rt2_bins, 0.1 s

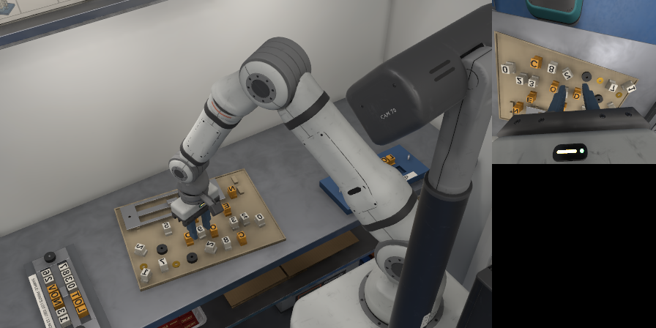R 501 235 96, 0 -1 -100, -26 97 -1, 32. Base. Camera -361 558 1159, 64 -34 -68, -50 -86 -4

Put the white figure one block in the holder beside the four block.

0 128 149 127 129 129 146 181 128 128 128
